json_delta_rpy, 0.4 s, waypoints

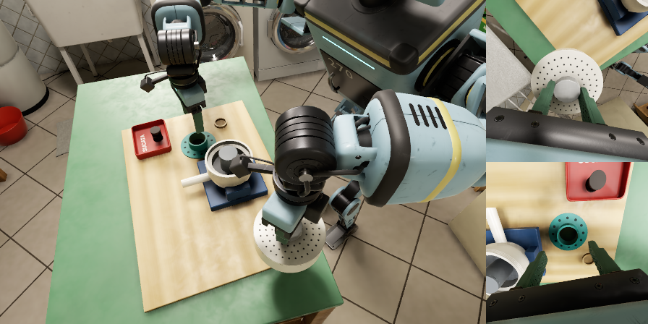R 548 -145 960, 1 0 -100, -9 -100 0, 72. L 569 265 1047, 0 0 -100, -93 -36 0, 42. Base. Camera 752 424 1536, -32 -52 -80, -83 56 -4

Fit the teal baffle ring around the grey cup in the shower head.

{"right": {"position": {"x": 0.1, "y": -3.3, "z": -51.0}, "rotation": {"roll": -0.2, "pitch": 0.0, "yaw": 0.0}}, "left": {"position": {"x": 0.1, "y": 0.2, "z": 0.5}, "grip": 0.29}, "base": {"forward": -0.1, "left": 0.0, "turn_left": 0.0}}
